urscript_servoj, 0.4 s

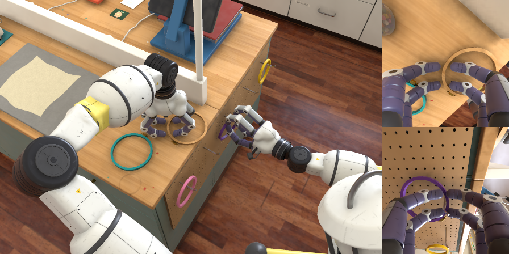R joints 69 13 -89 89 -25 -21 94, 826 288 732, 57 82 -6, 3 5 100, 7, tips 29 -17 210, 29 15 210, -29 14 210, -29 -18 210. L joints -32 135 29 99 -55 73 -54, 680 517 838, 0 0 -100, 14 -99 0, 24, tips 29 24 210, 29 -25 210, -29 -25 210, -29 25 211. Torso joints 385. Camera -74 307 2016, 55 9 -83, 10 -99 -4
servoj([1.2007, 0.2295, -1.5544, 1.5531, -0.4351, -0.3702, 1.6386]) # right
rq_move(247) # right
set_thumb([0.029, -0.017, 0.210]) # right
set_index([0.029, 0.015, 0.210]) # right
set_middle([-0.029, 0.014, 0.210]) # right
set_ring([-0.029, -0.018, 0.210]) # right
servoj([-0.5575, 2.3602, 0.4987, 1.7281, -0.9585, 1.2697, -0.9440]) # left
rq_move(225) # left
set_thumb([0.029, 0.024, 0.210]) # left
set_index([0.029, -0.025, 0.210]) # left
set_middle([-0.029, -0.025, 0.210]) # left
set_ring([-0.029, 0.025, 0.211]) # left
set_torso([0.385])

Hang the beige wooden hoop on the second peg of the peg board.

rq_move(219) # right
set_thumb([0.029, -0.029, 0.211]) # right
set_index([0.029, 0.028, 0.210]) # right
set_middle([-0.029, 0.028, 0.210]) # right
set_ring([-0.029, -0.029, 0.210]) # right
servoj([-0.5582, 2.3609, 0.4980, 1.7286, -0.9598, 1.2690, -0.9434]) # left
rq_move(241) # left
set_thumb([0.029, 0.020, 0.210]) # left
set_index([0.029, -0.017, 0.210]) # left
set_middle([-0.029, -0.017, 0.210]) # left
set_ring([-0.029, 0.017, 0.210]) # left
